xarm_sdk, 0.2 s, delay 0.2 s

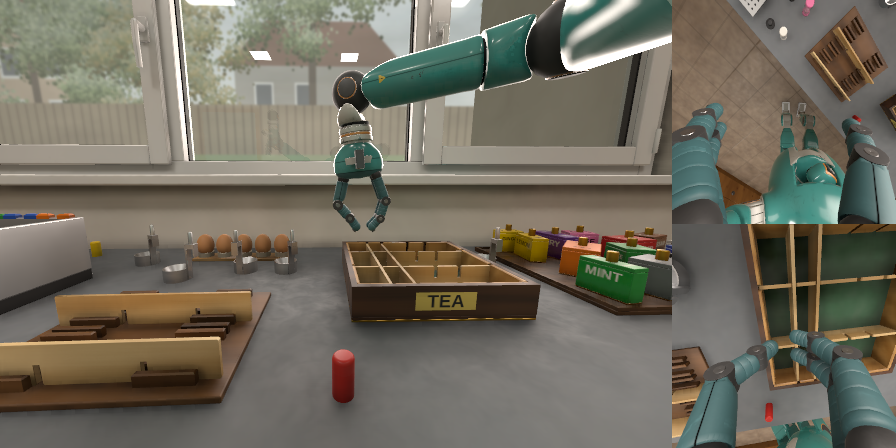R 459 -447 130, -7 -8 -99, -72 -69 11, 12, tips 0 -15 145, 12 14 147, -12 15 147. L 485 145 416, 0 0 -100, 0 -100 0, 126, tips 0 75 145, 12 -74 147, -12 -74 147. Base. Head -46 9. Camera 165 -67 205, 69 -71 -16, -72 -70 0
right.set_servo_cartesian([459.2, -447.1, 129.8, 174.0, -0.5, -46.1])
right.set_gripper_position(83)
right.move_thumb(0.0, -15.0, 145.2)
right.move_index(11.5, 14.1, 146.7)
right.move_middle(-11.5, 14.6, 147.0)
left.set_servo_cartesian([485.2, 144.8, 415.9, -180.0, 0.1, 0.1])
left.set_gripper_position(850)
left.move_thumb(0.0, 75.1, 145.4)
left.move_index(11.5, -74.1, 146.5)
left.move_middle(-11.5, -74.1, 146.5)
base.move(0.0, 0.0, 0.0)
head.move(-45.9, 9.2)

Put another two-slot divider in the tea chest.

right.set_servo_cartesian([480.3, -384.4, 137.5, 173.9, -0.2, -61.1])
right.set_gripper_position(84)
right.move_thumb(0.0, -16.0, 145.2)
right.move_index(11.5, 13.6, 146.7)
right.move_middle(-11.5, 15.1, 147.0)
left.set_servo_cartesian([485.6, 144.9, 415.6, -180.0, 0.1, 0.1])
